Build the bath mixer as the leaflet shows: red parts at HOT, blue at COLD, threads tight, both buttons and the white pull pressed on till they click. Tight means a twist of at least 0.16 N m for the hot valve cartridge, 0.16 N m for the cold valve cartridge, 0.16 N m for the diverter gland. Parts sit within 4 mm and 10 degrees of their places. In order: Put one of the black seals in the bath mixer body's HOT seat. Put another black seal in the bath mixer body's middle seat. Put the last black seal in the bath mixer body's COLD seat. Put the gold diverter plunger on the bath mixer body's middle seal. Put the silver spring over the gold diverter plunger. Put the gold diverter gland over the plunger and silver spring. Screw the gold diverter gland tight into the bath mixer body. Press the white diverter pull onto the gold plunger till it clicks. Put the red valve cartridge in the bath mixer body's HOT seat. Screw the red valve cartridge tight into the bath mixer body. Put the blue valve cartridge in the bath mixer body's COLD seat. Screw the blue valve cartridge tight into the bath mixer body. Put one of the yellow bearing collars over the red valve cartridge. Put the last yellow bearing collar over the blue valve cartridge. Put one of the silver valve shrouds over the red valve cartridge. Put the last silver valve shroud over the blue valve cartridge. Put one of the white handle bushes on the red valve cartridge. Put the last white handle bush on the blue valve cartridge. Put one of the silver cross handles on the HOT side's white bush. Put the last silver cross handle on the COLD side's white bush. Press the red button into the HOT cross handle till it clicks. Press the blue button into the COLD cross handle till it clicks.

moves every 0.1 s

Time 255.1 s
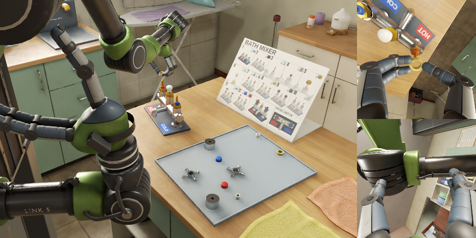C532 R454552355428431495431572494126t500425646i512574647m488574647e397595350 L485661592500600500416500554018t500519629i512483630m488483630e463604505

hold
L500498498
hold
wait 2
L500506499500500501500
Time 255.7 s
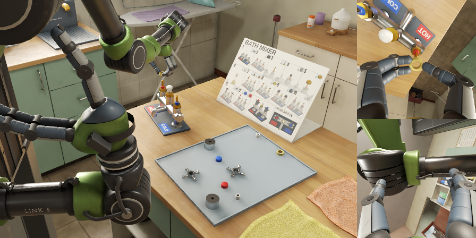C532 R454552355428431495431572494126t500425646i512574647m488574647e397595350 L485661592500600500416500554018t500519629i512483630m488483630e463604505

L500513499499500502500
L500521499
L499525498
L499525498
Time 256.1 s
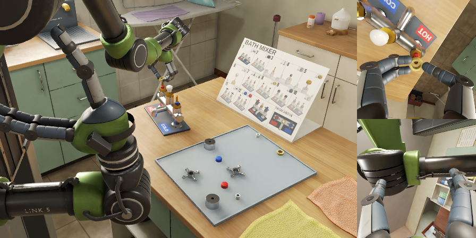C532 R454552355428431495431572494126t500425646i512574647m488574647e397595350 L485668592498600499416499554018t500519629i512483630m488483630e463603506

L499523498
L499517499501500500500t500496498m500502499
L499512499
L499508499
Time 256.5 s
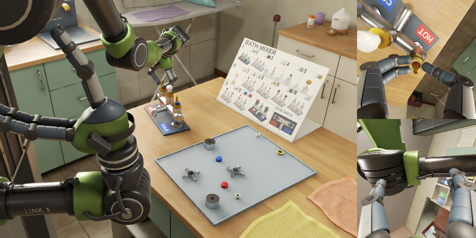C532 R454552355428431495431572494126t500425646i512574647m488574647e397595350 L485674592498600499416499554018t500518629i512483630m488483631e464603507

L500507499
Lm500503499
hold
hold
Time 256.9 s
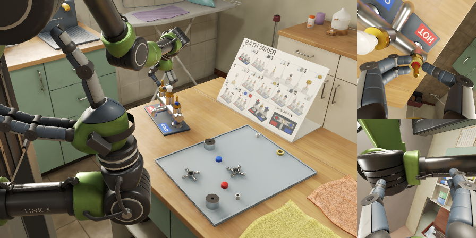C532 R454552355428431495431572494126t500425646i512574647m488574647e397595350 L485676592498600499416499554018t500518629i512483630m488483631e464603507

hold
Lt500498499i500501499m500502499
Lt500500501i500501500m500501500
Lt500502500i500498500m500498500
Lt500503500i500497500m500497500
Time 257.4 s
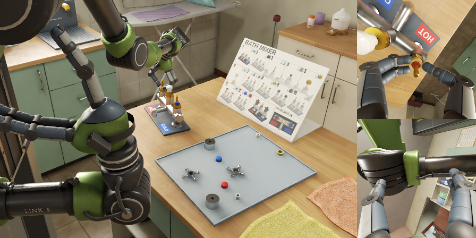C532 R454552355428431495431572494126t500425646i512574647m488574647e397595350 L485676592498600499416499554021t500520629i512482630m488482631e464603507

Lt500504499i500495500m500495500
Lt500505500i500494500m500494500
Lt500504500i500495500
hold
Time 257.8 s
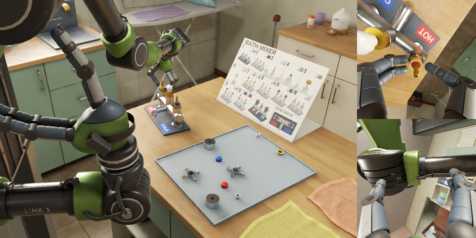C532 R454552355428431495431572494126t500425646i512574647m488574647e397595350 L485676592498600499416499554032t500525629i512476630m488476631e464603507

Lt500502500
hold
L499494499
L499485499
L502472497
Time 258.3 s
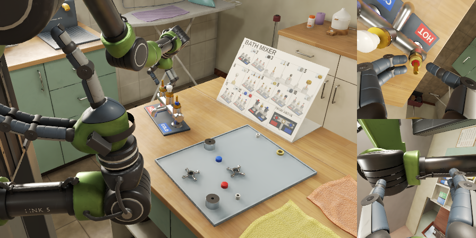C532 R454552355428431495431572494126t500425646i512574647m488574647e397595350 L485674592498600499416499554034t500526629i512475630m488475631e464603507

L507458493
L514456487500503500500
L519465483500509500500
L527480477499515500500
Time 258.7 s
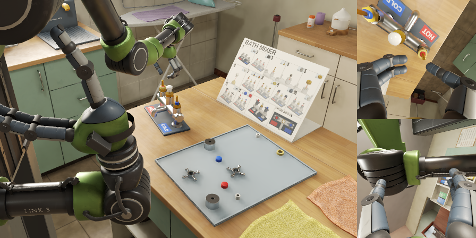C532 R454552355428431495431572494126t500425646i512574647m488574647e397595350 L490660588498600500419499559034t500526629i512475630m488475631e464605503

L536491471499520500500
L544497466499522500500
L548499463500523500500
L550500461500524499500
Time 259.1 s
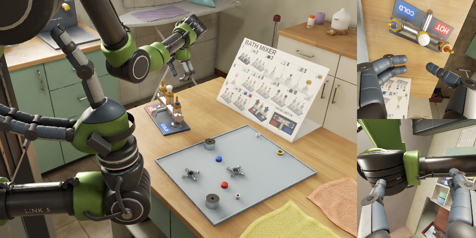C532 R454552355428431495431572494126t500425646i512574647m488574647e397595350 L505659578498600500437499578034t500526629i512475630m488475631e466607496

L551500460500524499500
L551500459500524499500
L551500460500524499500
L550500460499524499500
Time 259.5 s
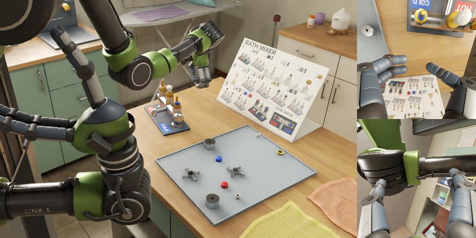C532 R454552355428431495431572494126t500425646i512574647m488574647e397595350 L523660564498600500462499592034t500526629i512475630m488475631e468609489

L550500460499524499500
L551500460499524499500
L551500460500524499500
L551500461500524499500
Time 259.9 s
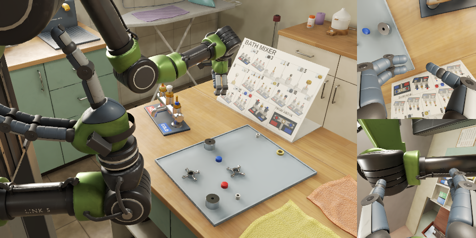C532 R455552355428431495431572494126t500425646i512574647m488574647e397595350 L541660551498600500489499599034t500526629i512475630m488475631e472609485

L550500461500524499500
L550500460499524499500
L550500460499524499500
L551500460499524499500
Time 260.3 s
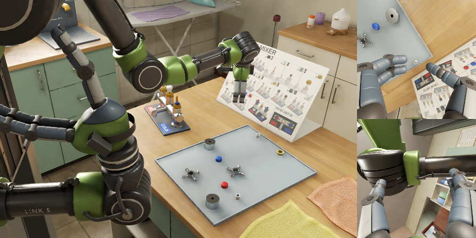C532 R455552355428431495431572494126t500425646i512574647m488574647e397595350 L558660538499600500518500598034t500526629i512475630m488475631e478607482

L550500461500524499500
L550500461500524499500
L550500461500524499500
L550500461499524499500
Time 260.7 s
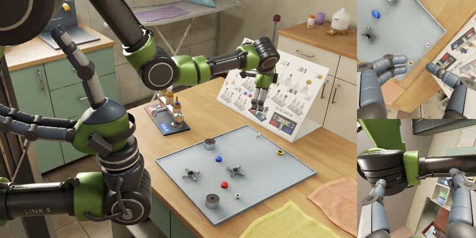C532 R455552355428431495431572494126t500425646i512574647m488574647e397595350 L576661525499600501545500589034t500526629i512475630m488475631e486604480

L549499462499524499500
L544503465499521499500
L536509471500518498500
L525517479500512498500
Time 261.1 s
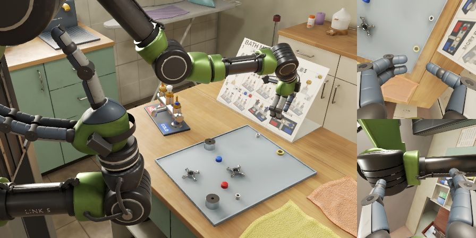C532 R455552355428431495431572494126t500425646i512574647m488574647e397595350 L591663513499600500565500576034t500526629i512475630m488475631e496598478

L513523489
L505522495
L501515499
hold
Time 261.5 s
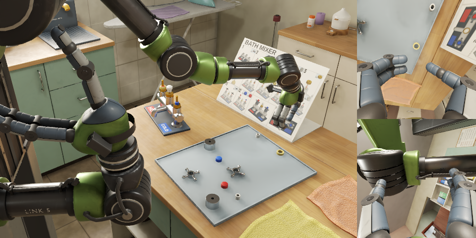C532 R455552355428431495431572494126t500425646i512574647m488574647e397595350 L594670511500600500568500573034t500526629i512475630m488475631e500595478

L499502500500500500500
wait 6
L498499500
hold
hold
hold
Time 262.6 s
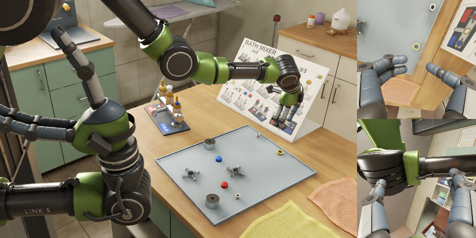C532 R455552355428431495431572494126t500425646i512574647m488574647e397595350 L594670511500600500568500573034t500526629i512475630m488475631e500595478

hold
R499505499e501506500 L499504500e500505500
R499513499e501514500 L499512500e500513500
R499523500e501522500 L499522500e501521501
R499529500e501526500 L499528500e502524501
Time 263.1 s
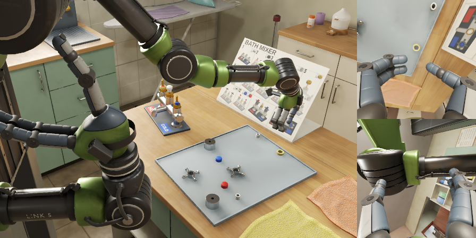C532 R455556355428431495431572494126t500425646i512574647m488574647e397598350 L594674512500600500568500573034t500526629i512475630m488475631e500599478

R499531500e501527500 L499531500e502525501
R499529499e501527500 L499528499e501525500
R498522499e500526500 L499522499e499527500
R498512499e500519500 Le499520500
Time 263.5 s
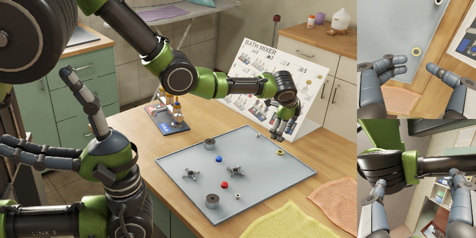C532 R455566355428431495431572494126t500425646i512574647m488574647e397607350 L594684512500600500568500573034t500526629i512475630m488475631e500607478

hold
hold
hold
hold
hold
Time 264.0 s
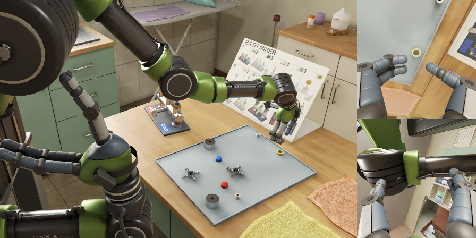C532 R455567355428431495431572494126t500425646i512574647m488574647e397610350 L594685511500600500568500573034t500526629i512475630m488475631e500610478

L495505496498500502500
L491511491496500503500
L487522487494500505500
L487529486494501505500
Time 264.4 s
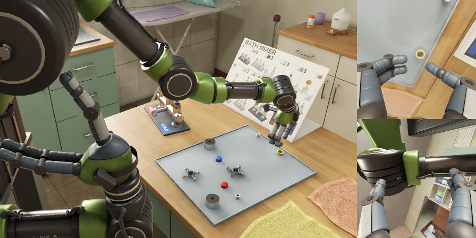C532 R455567355428431495431572494126t500425646i512574647m488574647e397610351 L591688509497600497568505573034t500526629i512475630m488475631e500610478

L490531490495501504500
R499500500 L495526495
L498518498
L499512499
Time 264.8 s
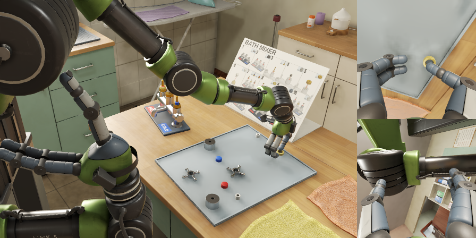C532 R455567355428431495431572494126t500425646i512574647m488574647e397610350 L589698506493599492568511572034t500526629i512475630m488475631e504607479

L499506499
L498502499
L496500498
L493499497
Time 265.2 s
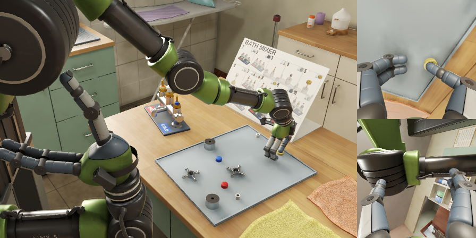C532 R455567355428431495431572494126t500425646i512574647m488574647e397610350 L589700506493599492568510572034t500526629i512475630m488475631e504606479

L491500495
L490499494
L490499494
L490498494
